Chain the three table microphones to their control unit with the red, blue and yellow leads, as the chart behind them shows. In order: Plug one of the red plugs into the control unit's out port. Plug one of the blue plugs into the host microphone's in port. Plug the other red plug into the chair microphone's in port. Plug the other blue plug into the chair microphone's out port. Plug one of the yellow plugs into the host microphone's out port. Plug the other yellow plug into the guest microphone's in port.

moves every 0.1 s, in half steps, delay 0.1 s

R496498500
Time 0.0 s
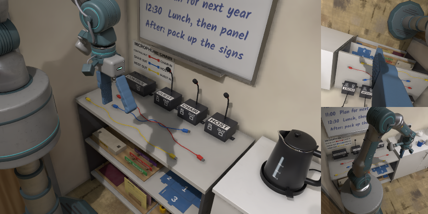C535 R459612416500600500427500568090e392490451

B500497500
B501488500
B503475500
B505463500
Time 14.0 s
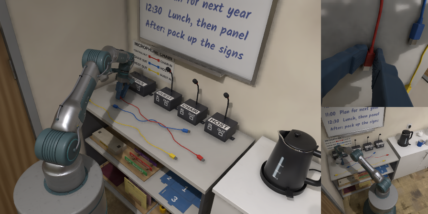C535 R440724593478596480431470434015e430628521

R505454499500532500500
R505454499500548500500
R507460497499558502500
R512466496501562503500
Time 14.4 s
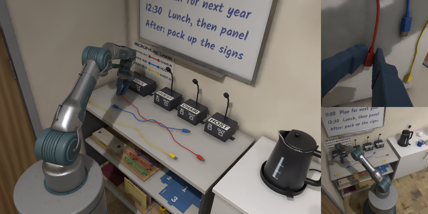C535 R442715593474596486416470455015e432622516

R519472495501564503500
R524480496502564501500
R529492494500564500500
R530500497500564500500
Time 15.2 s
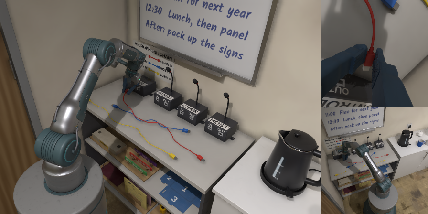C535 R452713594471595514415468543015e437611507

R531508521501546498500
R529508522503530499500
R524508519
R513504513500504500500
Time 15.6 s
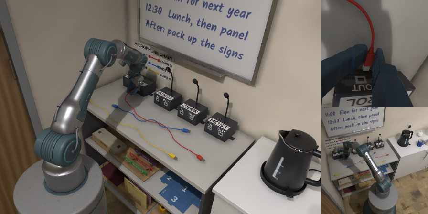C535 R459716599476595522432468566015e439613507

hold
R501496498501500498500
hold
hold
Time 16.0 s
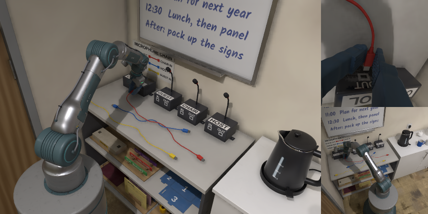C535 R460716600477595522432468566015e439614508

R503498502
R508498507
R510496511501500503500
R511496509
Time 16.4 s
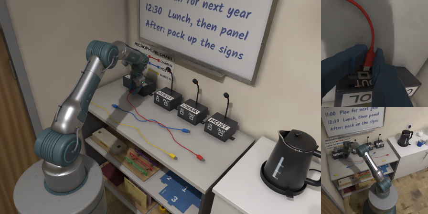C535 R461716602477595522432468566015e440616509

R509498508
R509498508
R510496511
R514496511
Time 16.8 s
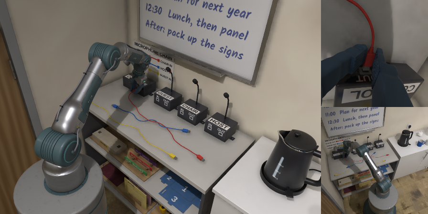C535 R463716604476594522432467566015e441618511

R515498514
R515498514
R513498513
hold
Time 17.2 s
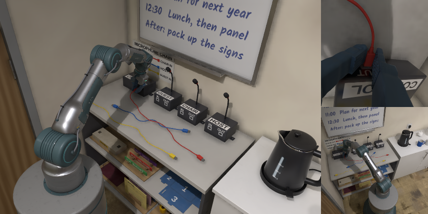C535 R465716606476595521432468566015e443622512

hold
R502498501
R499498497
R498498496
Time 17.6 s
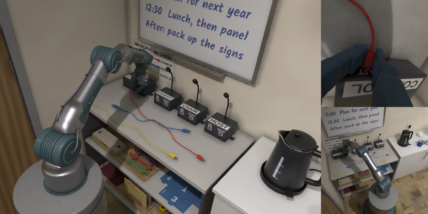C535 R465716606476594522432467566015e442621512

hold
hold
R498498496500500500517
hold
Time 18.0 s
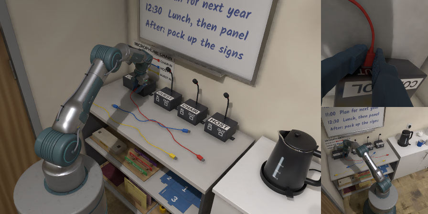C535 R465716606476594523432467566015e442620511

hold
R500496496
hold
hold
R498482496
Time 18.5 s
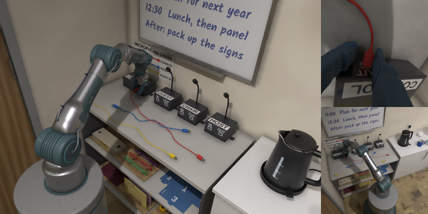C535 R465716606476594522432467566032e442620511

R495466490
R502450466501502498500
R514448438501506498500
R534458417505514496500
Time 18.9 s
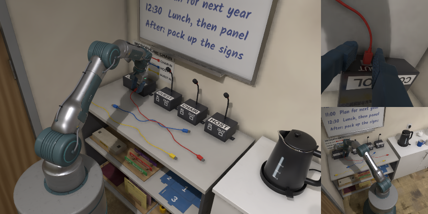C535 R465708599478595524433467567032e441611505

R549478408506524494500
R559490407505530491500
R563496412505534489500
R565498416505536489500
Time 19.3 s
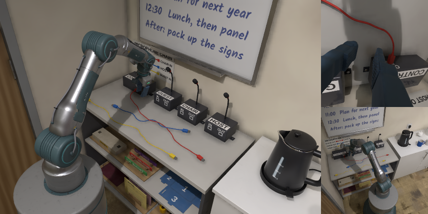C535 R478705578491594533449467580032e440597490

R567498417503536488500
R570498419504536486500
R572498420502536485500
R573500418501536487500
